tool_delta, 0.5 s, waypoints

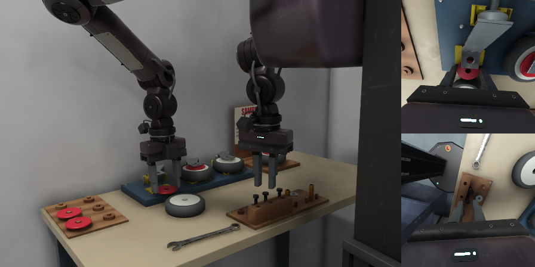R 136 277 798, 0 100 0, -84 0 55, 22. L -99 323 922, 3 100 -4, 82 1 58, 55. Base. Camera 1202, -1 20 98, 100 3 0

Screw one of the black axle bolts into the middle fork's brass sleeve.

R498500517500500498500 L540500500500500500495 B500500500
